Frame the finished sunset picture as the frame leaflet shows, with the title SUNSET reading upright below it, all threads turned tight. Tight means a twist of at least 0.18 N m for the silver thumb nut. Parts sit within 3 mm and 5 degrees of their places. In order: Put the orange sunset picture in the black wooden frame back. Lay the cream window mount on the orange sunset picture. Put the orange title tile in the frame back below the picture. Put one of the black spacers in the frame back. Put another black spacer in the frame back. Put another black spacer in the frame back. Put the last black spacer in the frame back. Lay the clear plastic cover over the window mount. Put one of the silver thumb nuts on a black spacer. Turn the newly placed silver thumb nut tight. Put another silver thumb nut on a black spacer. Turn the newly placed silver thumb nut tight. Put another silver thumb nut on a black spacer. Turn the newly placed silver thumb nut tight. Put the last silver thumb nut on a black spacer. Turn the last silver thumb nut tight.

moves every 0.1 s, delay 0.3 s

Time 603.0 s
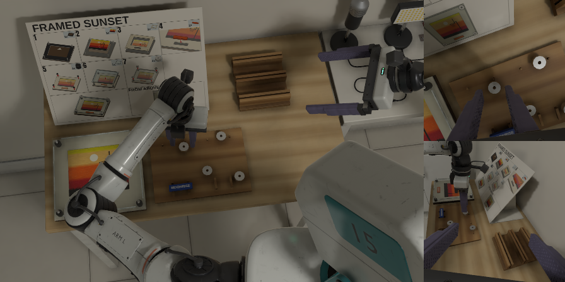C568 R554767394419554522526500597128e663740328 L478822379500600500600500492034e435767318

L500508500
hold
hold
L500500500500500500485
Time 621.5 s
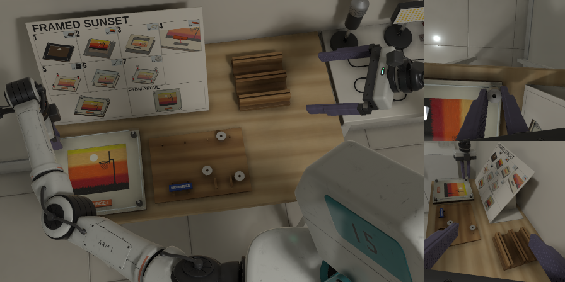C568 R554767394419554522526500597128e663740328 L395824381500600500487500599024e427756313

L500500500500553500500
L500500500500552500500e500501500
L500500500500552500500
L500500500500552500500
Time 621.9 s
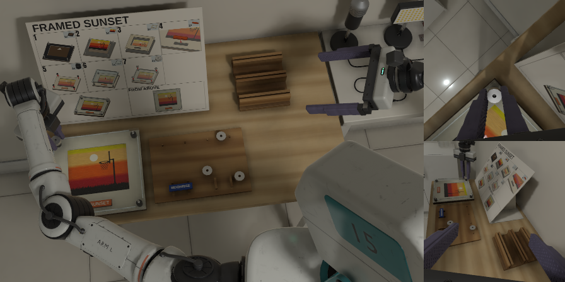C568 R554767394419554522526500597128e663740328 L395824381500600500561500579024e426754313

L500500500500552500500
L500500500500552500500
L500500500500552500500
L500500500500552500500
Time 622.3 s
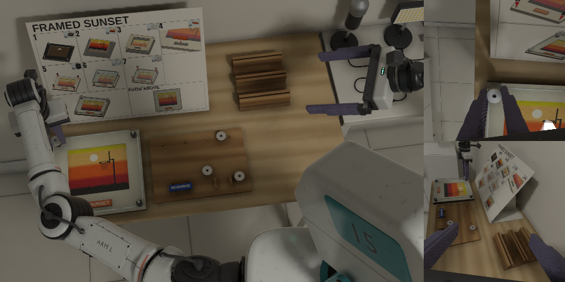C568 R554767394419554522526500597128e663740328 L395824381500600500599500513024e426754312

L500500500500552500500
L500500500500553500500
L500500500500553500500
L500500500500552500500
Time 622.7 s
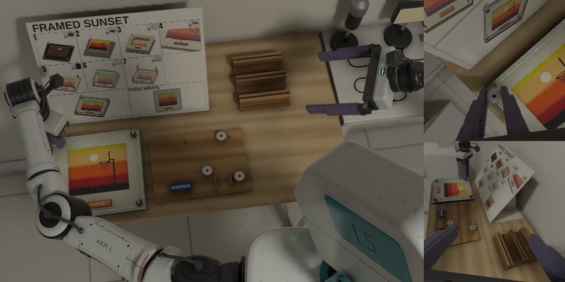C568 R554767394419554522526500597128e663740328 L395824381500600500580500440024e425753312

L500500500500552500500
L500500500500552500500
L500499500500552500500
L500499500500552500500
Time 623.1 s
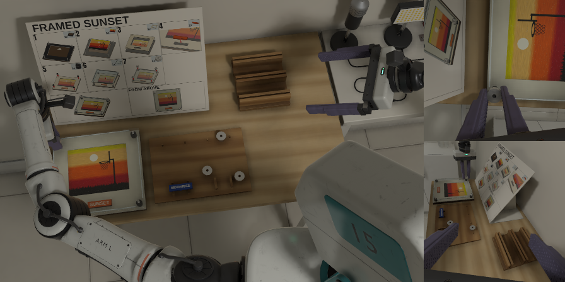C568 R554767394419554522526500597128e663740328 L395824381500600500513500401024e425752312

L500499500500552500500
L500499500500549500510
L500499500500530500508
L500499500500506500500
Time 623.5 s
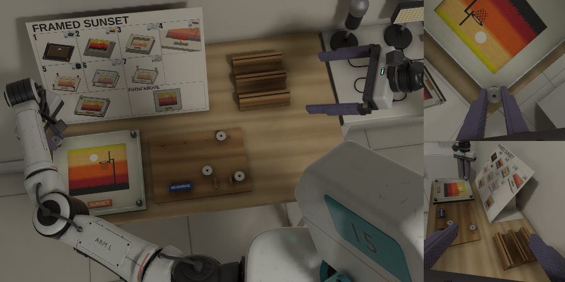C568 R554767394419554522526500597128e663740328 L395824381500600500439500420024e424751312

L500499500500479500500
L500500500500459500500
L500501500500450500500
L500501500500448500500e502505501
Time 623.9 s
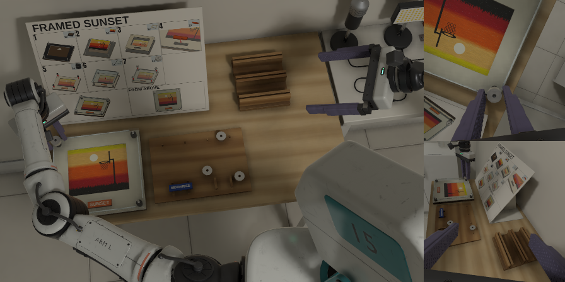C568 R554767394419554522526500597128e663740328 L394824381500600500430500429032e424751312

L501500500500447500500
L500500499500447500500
L500500500500448500500
L500500500500448499500
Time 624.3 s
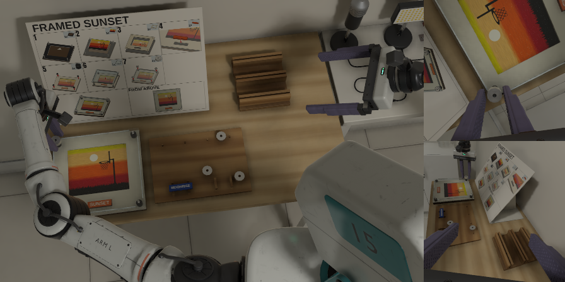C568 R554767394419554522526500596128e663740328 L395824381500600500499500400032e425752312

L500500500500448499500
L500500500500448500500
L500500500500448500500
L500500500500448500500
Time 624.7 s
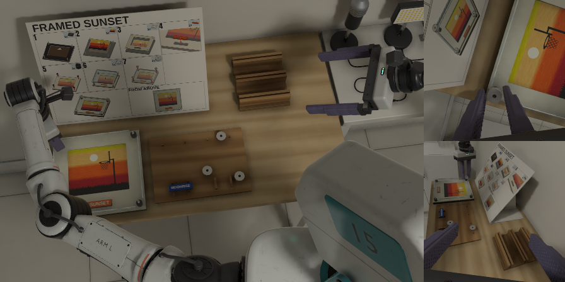C568 R554767394419554522526500596128e663740328 L395824381501600500570500429032e425753312

L500500500500448500500
L500500500500448500500
L500500500500448500500
L500500500500448500500e502506501
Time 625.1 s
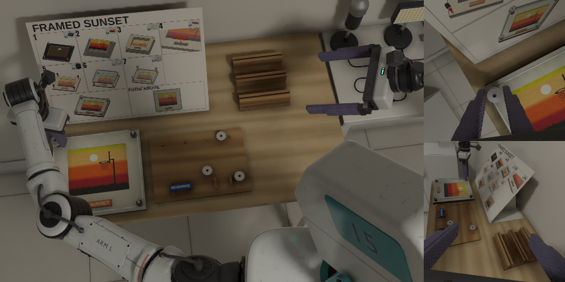C568 R554767394419554522526500596128e663740328 L395824381500600500600500499032e425753312

L500500500500448500500
L500501500499448500500
L500500500499448500500
L500500500500448500500
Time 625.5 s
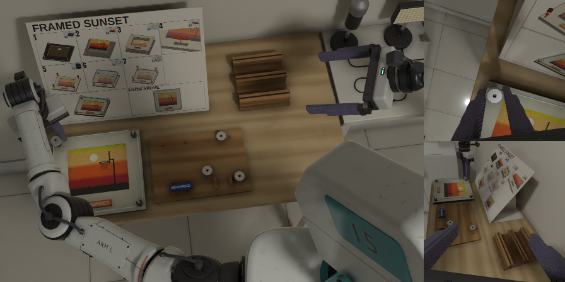C568 R554767394419554522526500596128e663740328 L395824381500600500572499570032e426755312

L500500500500448501500
L500500500500448500500
L501500500500448500500
L500500500500447500500
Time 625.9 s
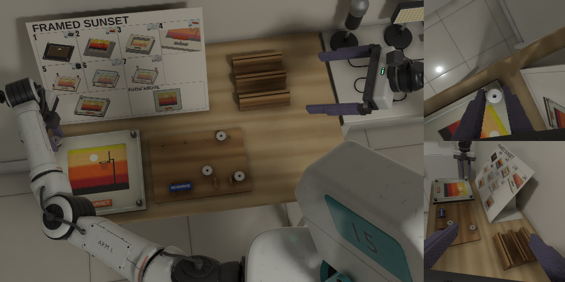C568 R554767394419554522526500597128e663740328 L394824381500600500501500600032e426756313

L500500500500447500500
L500500500499448500500
L500500500500448500500
L500500500500452500500
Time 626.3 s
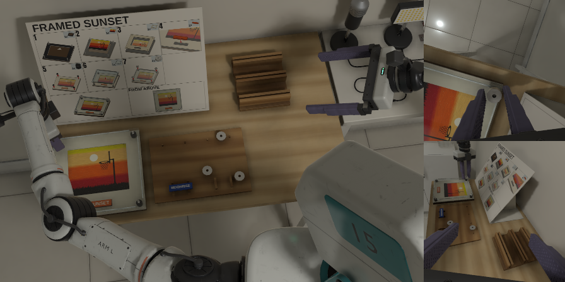C568 R554767394419554522526500597128e663740328 L395824381500600500430500571032e427757313

L499500499500470500500
L500500500500489500500
hold
hold
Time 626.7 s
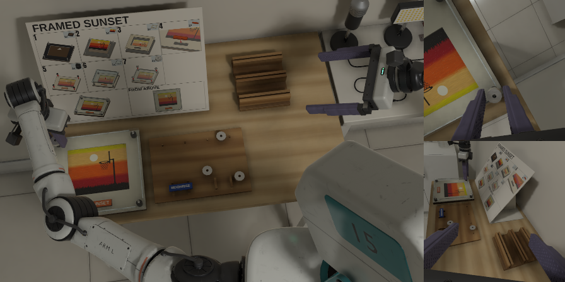C568 R554767394419554522526500597128e663740328 L395824381500600500401500515032e427758313

L500500500500501500483
L500500500500505500500
L500500500500522500500
L500500500500540500500e500501501
L500500500500548500500
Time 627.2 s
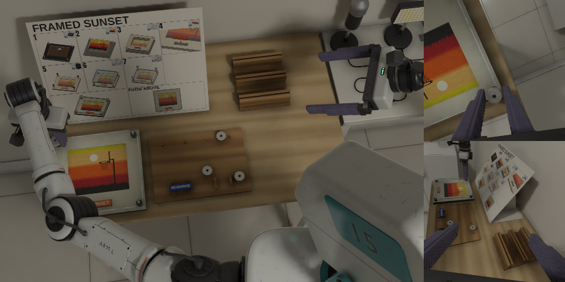C568 R554767394419554522526500597128e663740328 L395824381500600500401500514032e427758313

L500500500500550500500
L500500500500550500500
L500500500500550500500
L500500500500550500500
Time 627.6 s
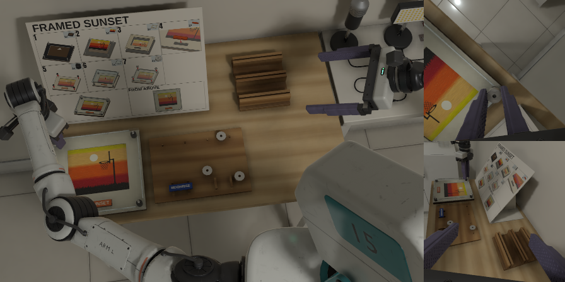C568 R554767394419554522526500597128e663740328 L395824381500600500425500567024e427757313

L500500500500550500500
L500500500500551500500
L500500500500551500500
L500500500500550500500
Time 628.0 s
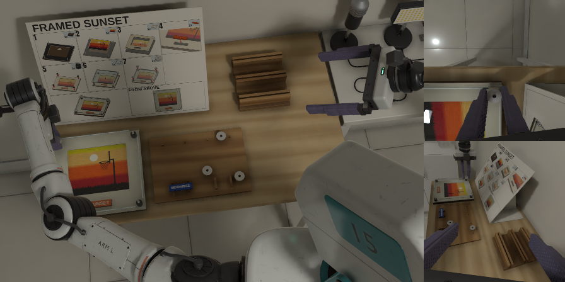C568 R554767394419554522526500597128e663740328 L395824381500600500491500600024e426756313

L500500500500546500500
L500500500500529500500
L500500500500511500500
hold
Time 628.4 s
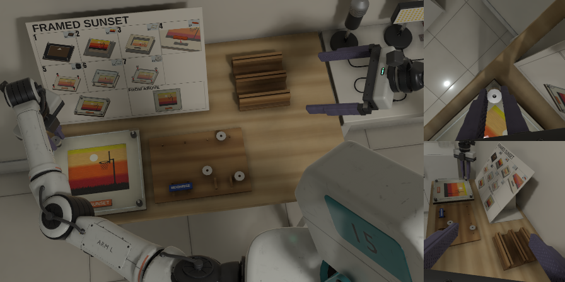C568 R554767394419554522526500597128e663740328 L395824381500600500561500579024e426755313

hold
L500500500500516500500
L500500500500532500500
L500500500500538500500
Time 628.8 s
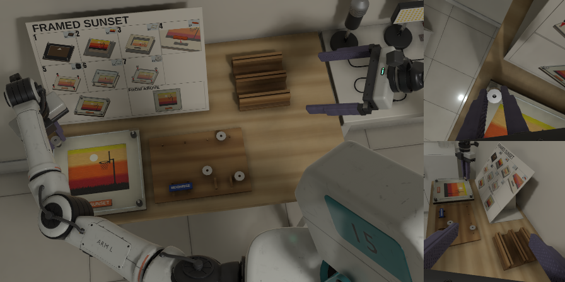C568 R554767394419554522526500597128e663740328 L395824381500600500574500567024e426754313

L500499500500538500500
L500499500500538500500
L500499500500537500500
L500499500500528500500
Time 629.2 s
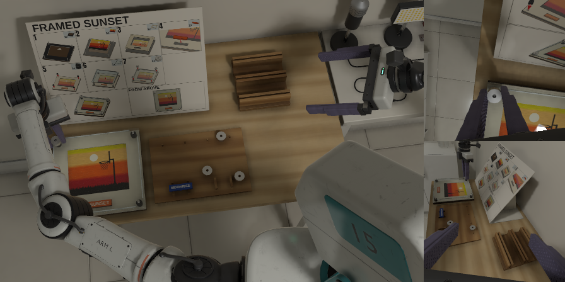C568 R554767394419554522526500596128e663740328 L395824381500600500596500528024e425754312

L500499500500518500500
L500499500500514500500
L500499500500513500500
L500499500500513500500
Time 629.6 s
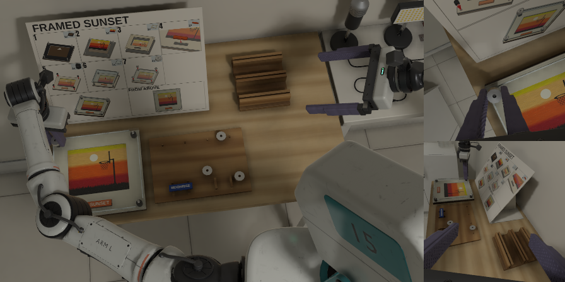C568 R554767394419554522526500597128e663740328 L395824381500600500598500481024e425753312

L500499500500515500500
L500499500500524500500
L500500500500497500500
hold
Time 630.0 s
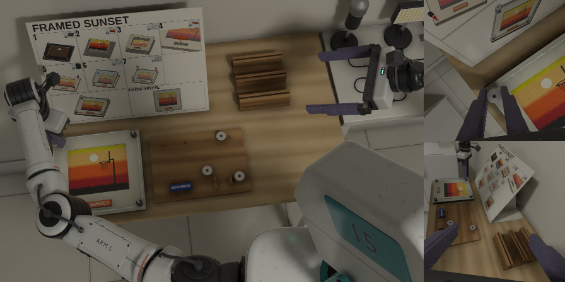C568 R554767394419554522526500597128e663740328 L395824381500600500592500462024e425753312

hold
hold
hold
L500499500500508500500
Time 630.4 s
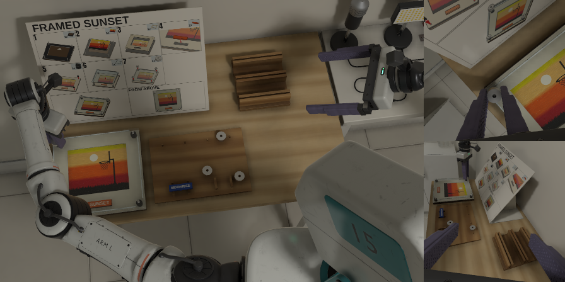C568 R554767394419554522526500597128e663740328 L395824381500600500592500461023e425753312

L500499500500516500500
L500499500500520500500
L500499500500519500500
L500499500500515500500
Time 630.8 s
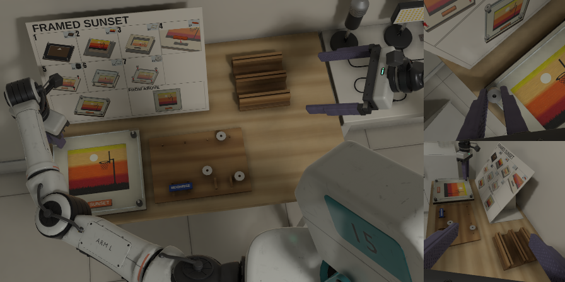C568 R554767394419554522526500597128e663740328 L395824381500600500587500452023e425753312

L500500500500499500500
hold
hold
hold
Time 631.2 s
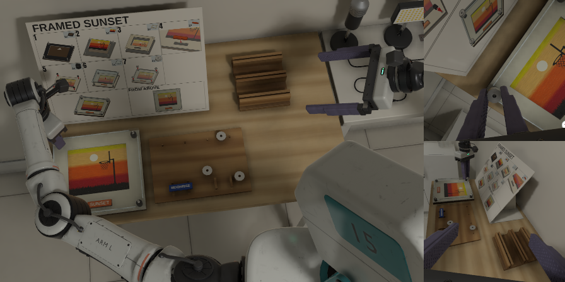C568 R554767394419554522526500596128e663740328 L395824381500600500579500438023e425752312

hold
L500500500500499500511
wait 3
L500499500500499500500
hold
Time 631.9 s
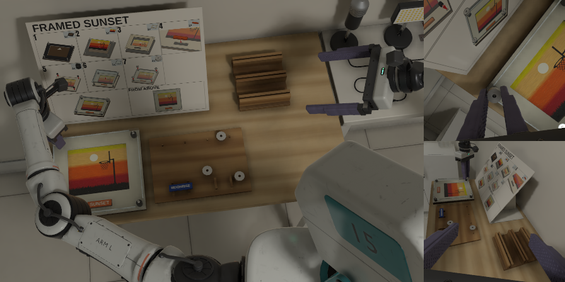C568 R554767394419554522526500597128e663740328 L395824381500600500580500440025e425752312

L500500500
hold
hold
L500496500
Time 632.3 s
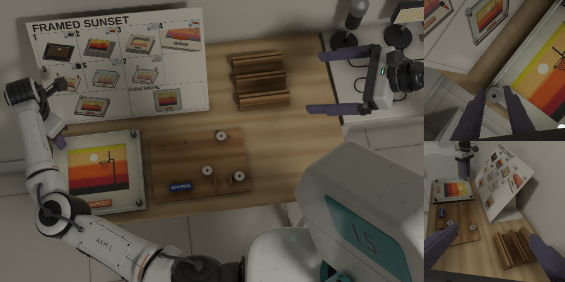C568 R554767394419554522526500597128e663740328 L395824381500600500581500441034e425752312

L501492499
L506489499500499500500
L513488498500498500500
L522487496500496500500
L531488494500495500500
L540491493500494500500
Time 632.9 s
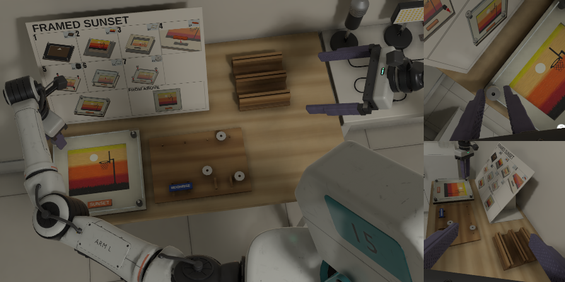C568 R554767394419554522526500597128e663740328 L397821381500600500581500442034e423751310

L548495492500492499500
L553499491500491499500
L554501491499491499503
L555502491499491499500
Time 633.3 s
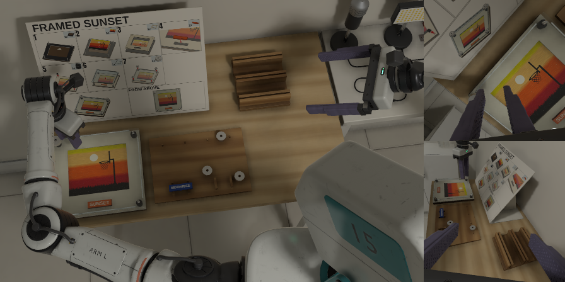C568 R554767394419554522526500597128e663740328 L411816378499600500586501449034e420749302

L555502491499491499500
L555501490500492499500
L555501491500492499500
L554502491500491499500
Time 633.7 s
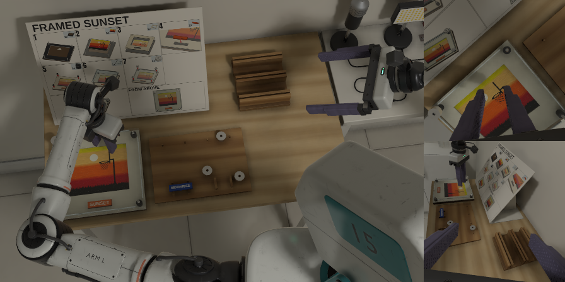C568 R554767394419554522526500597128e663740328 L435816374499600500592501461037e419751301

L554501491500491499500
L555501491499491499500
L554501491499491499503
L551501492500492499500
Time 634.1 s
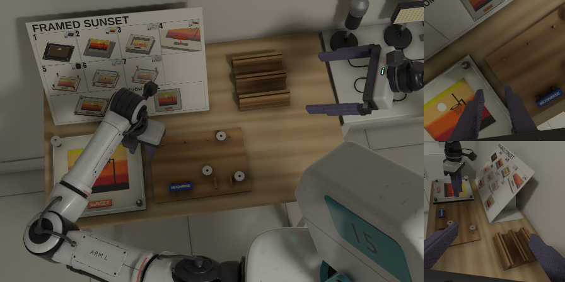C568 R554767394419554522526500597128e663740328 L458817370499600501596501473037e422756305

L546501492500492500500
L539501493500493500500e517511518
L531501495500495499500e512503515
L520500497500497499500e508500511
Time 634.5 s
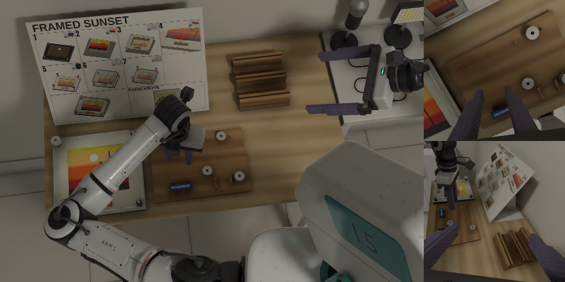C568 R554767394419554522526500596128e663740328 L481817366500600500599500485040e430764314

L512500498
hold
hold
L500500500
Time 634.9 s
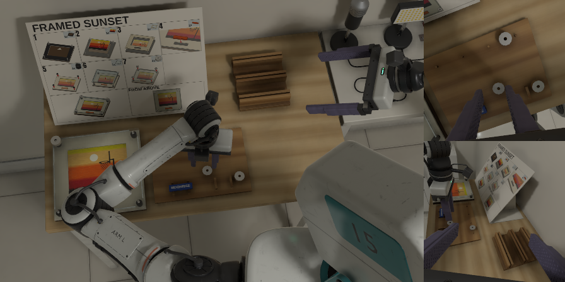C568 R554767394419554522526500596128e663740328 L493817364500600500600500492040e435765319

hold
L500501500500499500497
L500505499500500500497
L500509499
L500515499
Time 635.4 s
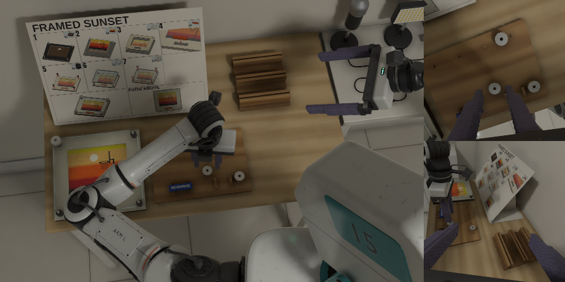C568 R554767394419554522526500597128e663740328 L493817363500600500600500492040e435765319

L500520499
L500521498
L500519499
L499514499
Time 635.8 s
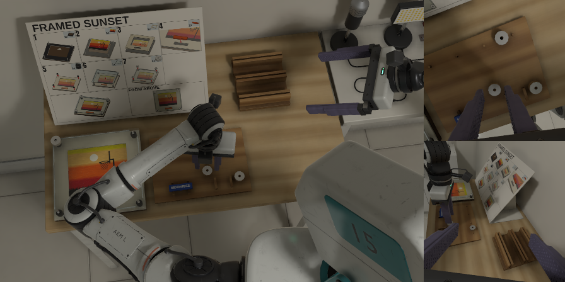C568 R554767394419554522526500596128e663740328 L493822363500600500600500492037e435767317

L500508500
L500503500500500500497
hold
hold
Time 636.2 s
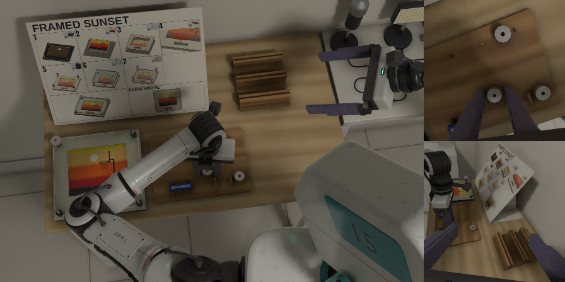C568 R554767394419554522526500596128e663740328 L493830362500600500600500492037e435769316

L500499500500500500485
L500500500
hold
hold
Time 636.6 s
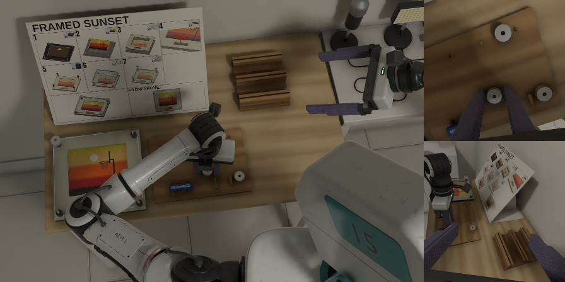C568 R554767394419554522526500596128e663740328 L493830362500600500600500492026e435769316

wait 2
L500496500
L499491501
L496486502500496500500
L491483504500491500500
L483482508500483500500
